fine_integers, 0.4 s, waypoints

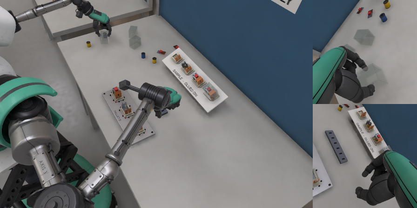R 378 -410 182, 0 0 -100, 96 26 0, 14, tips 15 26 124, 15 67 126, 7 44 74, -10 40 66, -21 39 59. L 639 213 73, 0 0 -100, -74 68 0, 20, tips 15 -23 124, 18 -71 125, 6 -45 63, -10 -42 56, -22 -42 51. Base. Camera -35 -720 846, 49 40 -77, 65 -76 2
37814,-40978,18208,-19070,-24951,-35,1412,1531,2636,12406,1491,6731,12561,656,4364,7435,-986,3992,6601,-2096,3902,5942,63945,21254,7259,12619,-28768,8,2026,1526,-2281,12402,1757,-7130,12547,629,-4483,6321,-1023,-4197,5594,-2183,-4185,5095,0,0,0

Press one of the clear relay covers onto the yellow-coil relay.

37793,-40956,18218,-19071,-24952,-37,1360,1548,2619,12409,1475,6699,12554,568,4354,7375,-999,4045,6545,-2063,3904,5947,62160,18554,7969,13123,-28538,14,507,1918,-5080,11501,1946,-4314,11613,630,-4469,6245,-1014,-4348,5534,-2132,-4141,5148,0,2,0
